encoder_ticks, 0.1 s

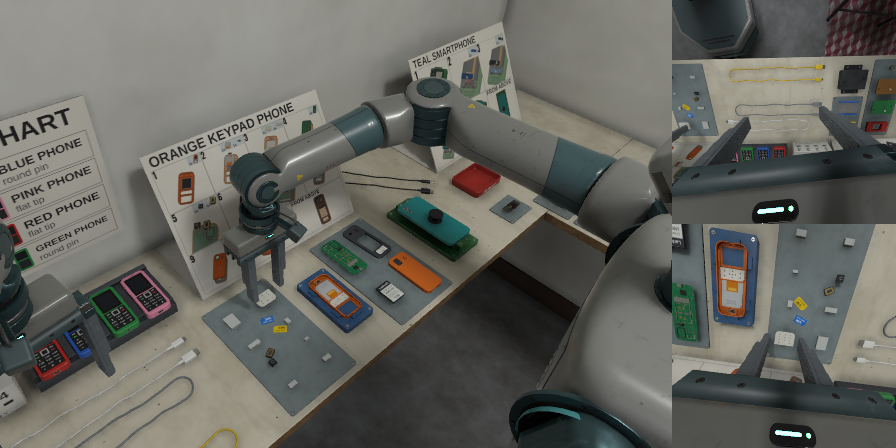R joints 91 10 -98 83 -88 82 -100, 630 28 848, -1 0 -100, 12 99 0, 50. L joints 109 62 -96 99 101 -100 37, 576 430 1026, 0 0 -100, 0 100 0, 128. Torso joints 636. Base. Camera 134 476 1616, 44 -59 -67, -78 -63 4
3083,2164,931,2994,1050,2982,908,50,3291,2753,961,3172,3193,912,2473,128,636,0,0,2048

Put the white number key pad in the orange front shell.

3083,2163,930,2992,1045,2978,908,50,3291,2753,961,3172,3193,912,2473,128,636,0,0,2048
